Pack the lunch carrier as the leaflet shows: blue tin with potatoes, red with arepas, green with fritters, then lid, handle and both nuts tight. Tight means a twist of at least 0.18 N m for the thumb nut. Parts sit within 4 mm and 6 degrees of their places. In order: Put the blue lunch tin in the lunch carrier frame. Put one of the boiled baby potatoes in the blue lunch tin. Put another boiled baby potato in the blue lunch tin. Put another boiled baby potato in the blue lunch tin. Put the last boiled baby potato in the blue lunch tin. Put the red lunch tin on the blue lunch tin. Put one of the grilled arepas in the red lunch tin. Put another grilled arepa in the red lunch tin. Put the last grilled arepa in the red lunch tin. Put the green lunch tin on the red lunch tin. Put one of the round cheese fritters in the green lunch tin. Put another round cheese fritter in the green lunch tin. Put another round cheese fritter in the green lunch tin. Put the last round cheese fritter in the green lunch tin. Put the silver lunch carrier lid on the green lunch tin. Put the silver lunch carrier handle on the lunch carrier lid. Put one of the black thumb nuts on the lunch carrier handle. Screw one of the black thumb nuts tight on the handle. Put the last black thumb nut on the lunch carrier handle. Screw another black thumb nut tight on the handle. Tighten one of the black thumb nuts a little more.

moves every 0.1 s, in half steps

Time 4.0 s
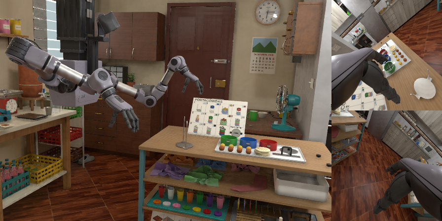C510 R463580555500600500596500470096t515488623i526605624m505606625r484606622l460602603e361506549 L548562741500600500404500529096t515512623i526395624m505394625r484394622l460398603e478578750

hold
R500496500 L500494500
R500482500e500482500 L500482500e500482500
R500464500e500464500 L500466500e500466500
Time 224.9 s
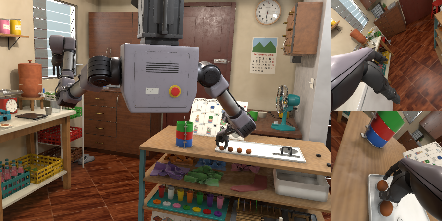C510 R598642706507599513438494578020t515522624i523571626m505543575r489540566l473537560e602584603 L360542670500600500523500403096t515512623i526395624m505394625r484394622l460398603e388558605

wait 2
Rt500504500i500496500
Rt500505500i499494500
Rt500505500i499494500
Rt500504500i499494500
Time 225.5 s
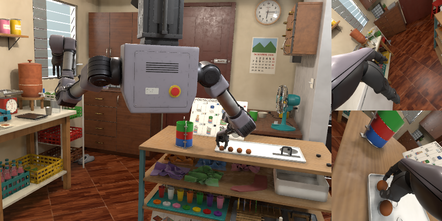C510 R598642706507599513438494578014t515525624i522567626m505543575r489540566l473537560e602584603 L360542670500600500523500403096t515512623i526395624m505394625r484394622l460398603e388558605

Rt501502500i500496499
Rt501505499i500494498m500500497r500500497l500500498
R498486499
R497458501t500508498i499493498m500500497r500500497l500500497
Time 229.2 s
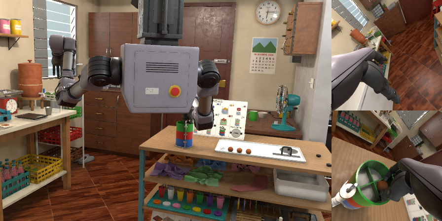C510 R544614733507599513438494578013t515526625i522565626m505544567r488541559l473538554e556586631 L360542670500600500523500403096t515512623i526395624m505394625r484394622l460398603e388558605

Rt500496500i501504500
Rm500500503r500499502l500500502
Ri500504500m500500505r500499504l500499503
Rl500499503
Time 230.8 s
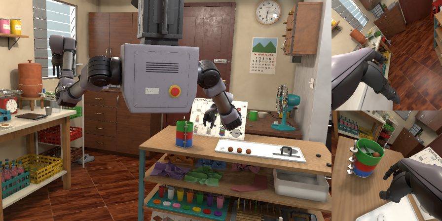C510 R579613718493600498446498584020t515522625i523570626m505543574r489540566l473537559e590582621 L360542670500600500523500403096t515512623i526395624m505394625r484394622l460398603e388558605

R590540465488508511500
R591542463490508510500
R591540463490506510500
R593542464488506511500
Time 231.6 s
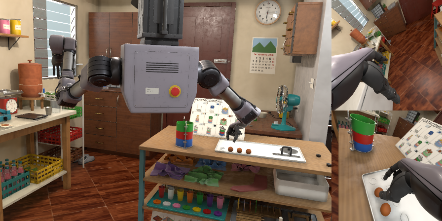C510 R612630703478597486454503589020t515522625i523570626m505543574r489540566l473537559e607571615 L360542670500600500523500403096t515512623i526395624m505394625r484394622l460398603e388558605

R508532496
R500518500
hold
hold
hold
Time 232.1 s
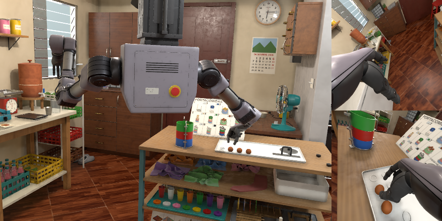C510 R613634703479597485454503589020t515522625i523570626m505543574r489540566l473537559e605572617 L360542670500600500523500403096t515512623i526395624m505394625r484394622l460398603e388558605

R500520500i500501500
R500540500
R498544499
R500534500
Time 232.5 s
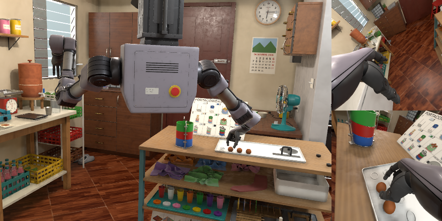C510 R612640703478597485454503589020t515522625i523571626m505543574r489540566l473537559e602573620 L360542670500600500523500403096t515512623i526395624m505394625r484394622l460398603e388558605

R500520500
hold
hold
hold
Rt501504500i500496500
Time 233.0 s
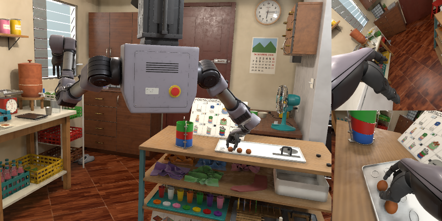C510 R612642703479597485454503589020t515522625i523571626m505543574r489540566l473537559e600573621 L360542670500600500523500403096t515512623i526395624m505394625r484394622l460398603e388558605

Rt500506500i499495500
Ri499495500
Rt500505500i500495500
Rt501502499i500497499
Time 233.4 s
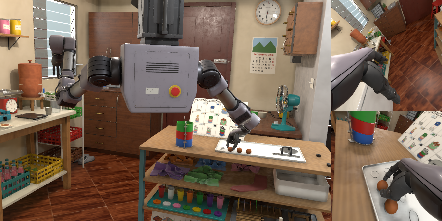C510 R612642703479597485454503589013t515527625i522567626m505543574r489540566l473537559e601573621 L360542670500600500523500403096t515512623i526395624m505394625r484394622l460398603e388558605

Rt501506498i500494498m500500498r500500498l500500498
R500488500m500500497r500500497
R497462501t501507499i500494499m500500497r500500497l500500497
R482438505m500500497r500500497
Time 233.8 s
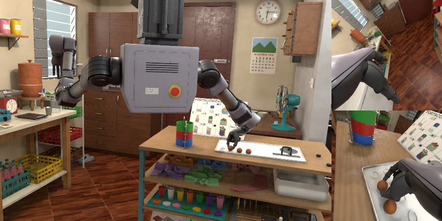C510 R612639703479597485454503589012t515528624i522566625m505543571r489540563l473537557e602573619 L360542670500600500523500403096t515512623i526395624m505394625r484394622l460398603e388558605

R456428511499498502500m500500497r500500497l500500498
R430426517499496502500m500500497l500501498
R419430519500494500500
R413436520500494500500t500505499m500501498r500501499
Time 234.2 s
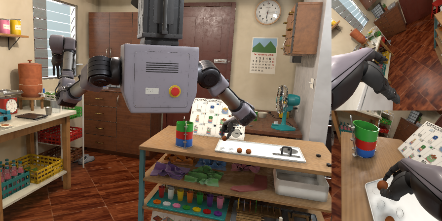C510 R600624706480597485452504588011t515528624i522566626m505544568r489540560l473538554e605574615 L360542670500600500523500403096t515512623i526395624m505394625r484394622l460398603e388558605

R410440521499494502500
R409444523499494502500
R406448523499494502500
R405452525502494501500t501506499i499494499r500501499l500501499
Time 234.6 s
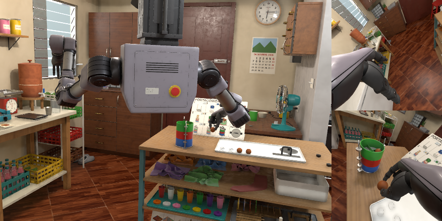C510 R581612711480597483449504586011t514528624i522565626m505545566r488541560l473538554e598577620 L360542670500600500523500403096t515512623i526395624m505394625r484394622l460398603e388558605

R404454524502494501500
R399458523500494500500
R401464524499494502500
R398470525499494502500
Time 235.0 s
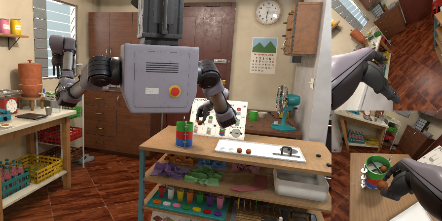C510 R560603716480597483445503583011t514529624i522565626m505545566r488542559l472539553e583580628 L360542670500600500523500403096t515512623i526395624m505394625r484394622l460398603e388558605

R398476525500494500500
R399484523500494500500
R406496523500494500500
R427512518
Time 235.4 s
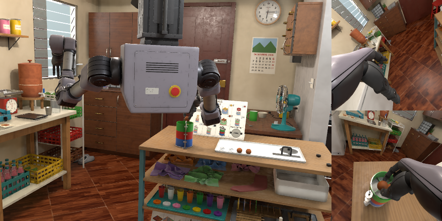C510 R540600721480596482441503581010t514529624i522565626m505545566r488542559l472539553e564580636 L360542670500600500523500403096t515512623i526395624m505394625r484394622l460398603e388558605

R462528510501498498500
R490528500
R498516499
R500504500
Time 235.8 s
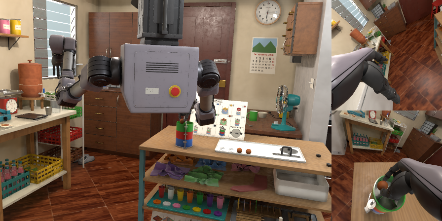C510 R535605722481597482441504580010t514529624i522565626m505545566r488542559l472539553e559581636 L360542670500600500523500403096t515512623i526395624m505394625r484394622l460398603e388558605

hold
hold
R500524500
R500546500
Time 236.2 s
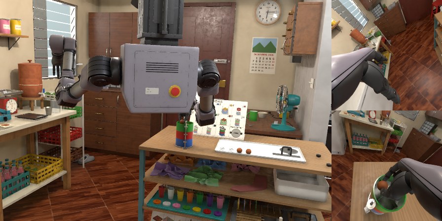C510 R535608723481597482441504580010t514529624i522565626m505545566r488542559l472539553e559581635 L360542670500600500523500403096t515512623i526395624m505394625r484394622l460398603e388558605

R498550499
R499536502
R500522500
hold
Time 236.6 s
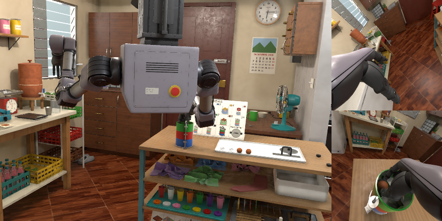C510 R535615722481597482441504580010t514529624i522565626m505545566r488542559l472539553e558583634 L360542670500600500523500403096t515512623i526395624m505394625r484394622l460398603e388558605

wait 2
Rt501503499i500497499
Rt500499500i500499500
Ri500501500
Ri500501500
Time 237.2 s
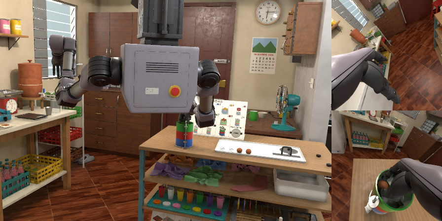C510 R535615722481597482441503580012t514528624i522565626m505545566r488542559l472539553e558583634 L360542670500600500523500403096t515512623i526395624m505394625r484394622l460398603e388558605

Rt500499500i500501500
Ri500501500
Rt500495500i500505500
Rt500494500m500499504r500499503l500499503
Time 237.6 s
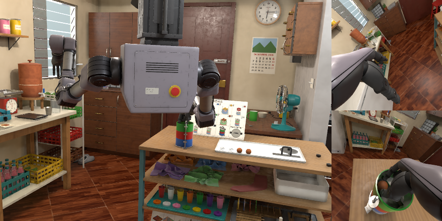C510 R535615722481597482441503580014t514527624i522568626m505545566r488542559l472539553e558583634 L360542670500600500523500403096t515512623i526395624m505394625r484394622l460398603e388558605

Rt500493500m500499505r500499505l500499504
Rt500494500m500500505r500499505l500499504
Rt500497500m500500504r500499504l500499503
Ri500501499
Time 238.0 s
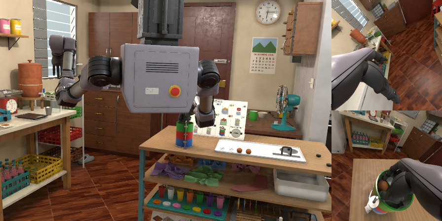C510 R535614722481597482441503580021t515521624i523570626m505544572r489541564l473538558e558583634 L360542670500600500523500403096t515512623i526395624m505394625r484394622l460398603e388558605

R500486500
R500460500t501500500r500500501l500500501
R510434500500504500500t500501500
R528424495498510499500t500502500
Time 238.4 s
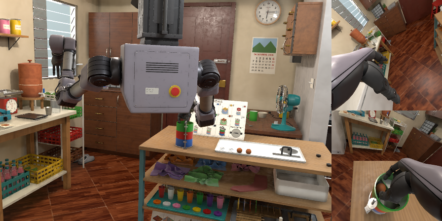C510 R535607722481597482442503581021t515521624i523571625m505544574r489540566l473537559e559582635 L360542670500600500523500403096t515512623i526395624m505394625r484394622l460398603e388558605

R556446485498520499500
R584488477499530497500
R600526471498536496500
R602536471498538499500
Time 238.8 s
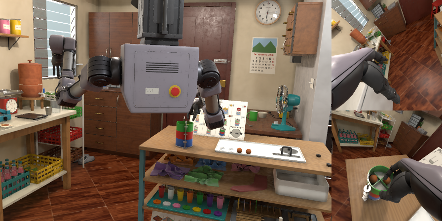C510 R551603718480597486459505591020t515522624i523571625m505544574r489540566l473538560e573585629 L360542670500600500523500403096t515512623i526395624m505394625r484394622l460398603e388558605

R604536472498538499500
R604536472498536496500
R604538472498536496500
R604536472499538497500
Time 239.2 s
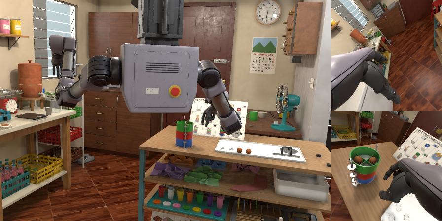C510 R572610712479597490484507599019t515522624i523571625m505544574r489540566l473538560e591585615 L360542670500600500523500403096t515512623i526395624m505394625r484394622l460398603e388558605

R604536472501538496500
R602534471501538496500
R602536471498538496500
R605538470498538496500
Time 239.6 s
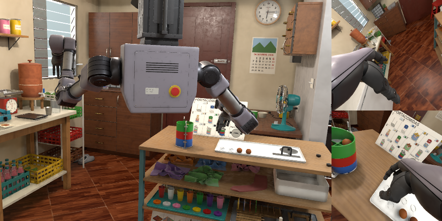C510 R594617706479598495512507599019t515522624i523571625m505544574r489540566l473538560e606580603 L360542670500600500523500403096t515512623i526395624m505394625r484394622l460398603e388558605

R606536473498538496500
R603536474501538496500
R599536473501536496500
R594538472499534497500
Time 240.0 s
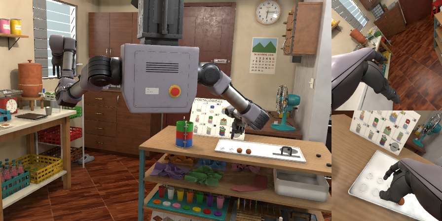C510 R615625701481598500538507592019t515522624i523571625m505544574r489540566l473538560e616573595 L360542670500600500523500403096t515512623i526395624m505394625r484394622l460398603e388558605

R575538479499528497500
R538540490499514497500
R512536496
hold
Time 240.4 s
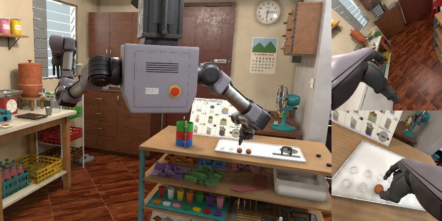C510 R626633698482598502550507586019t515522624i523571625m505544574r489540566l473538560e615575593 L360542670500600500523500403096t515512623i526395624m505394625r484394622l460398603e388558605

hold
hold
R500500500500502500500
hold
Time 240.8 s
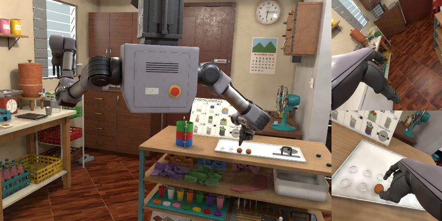C510 R626633698482598502550507586019t515522624i523571625m505544574r489540566l473538560e615575593 L360542670500600500523500403096t515512623i526395624m505394625r484394622l460398603e388558605

hold
R500520500t500503500i500498500r500500499
R498540499t500499500i500501500r500499500
R497546501i500501500r500500501
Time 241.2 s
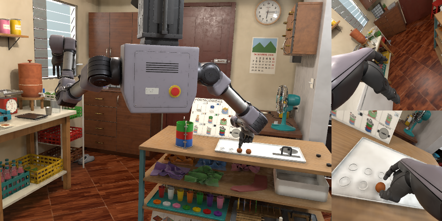C510 R626639698482598502550507586019t515523624i523571625m505544574r489540566l473538560e613578594 L360542670500600500523500403096t515512623i526395624m505394625r484394622l460398603e388558605

R499536502r500500501
R500520500
hold
hold
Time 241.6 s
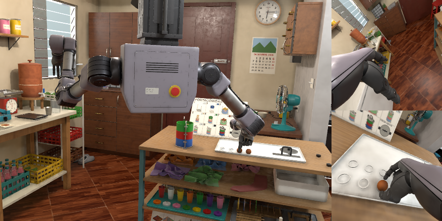C510 R626642698482598502550507586021t515522624i523571625m505544574r489540567l473538560e609581595 L360542670500600500523500403096t515512623i526395624m505394625r484394622l460398603e388558605

hold
Rt500501500
Rt500505500i500497500
hold
Rt500504500
